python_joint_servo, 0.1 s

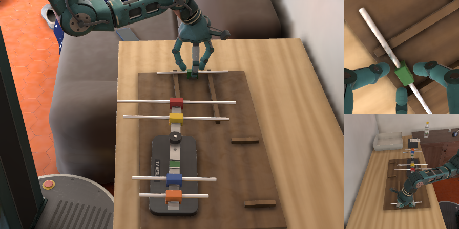R joints -35 14 84 -2 -62 167, 451 222 39, 4 -19 -98, -71 -70 10, 41, tips 0 -29 152, 25 14 152, -25 15 153. Torso joints 813. Camera 596 -924 916, -13 72 -68, 98 20 2
arm.servo_j([-0.608, 0.237, 1.461, -0.032, -1.083, 2.910])
arm.gripper.move(0.041)
arm.move_thumb(0.000, -0.029, 0.152)
arm.move_index(0.025, 0.014, 0.152)
arm.move_middle(-0.025, 0.015, 0.153)
torso.move(0.813)

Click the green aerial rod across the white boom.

arm.servo_j([-0.609, 0.234, 1.440, -0.032, -1.059, 2.913])
arm.gripper.move(0.042)
